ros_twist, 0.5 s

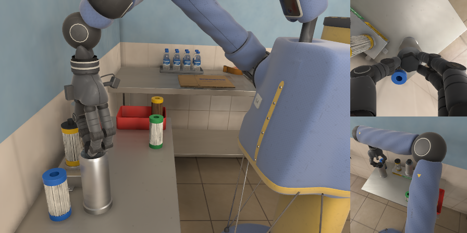R 702 216 193, 0 0 -100, -59 81 0, 33, tips 0 -28 177, 15 27 178, -15 28 178. Base. Camera 583 807 511, -13 -91 -39, -99 12 5

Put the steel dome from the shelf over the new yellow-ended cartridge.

twist: {linear: {x: 0.001, y: -0.001, z: 0.013}, angular: {x: 0.00, y: 0.00, z: 0.00}}
gripper: {position: 0.015}
thumb: {thumb_x: 0.000, thumb_y: 0.045, thumb_z: -0.024}
index: {index_x: 0.000, index_y: -0.033, index_z: -0.015}
middle: {middle_x: 0.000, middle_y: -0.032, middle_z: -0.014}
cmd_vel: {linear: {x: 0.000, y: 0.000}, angular: {z: 0.000}}
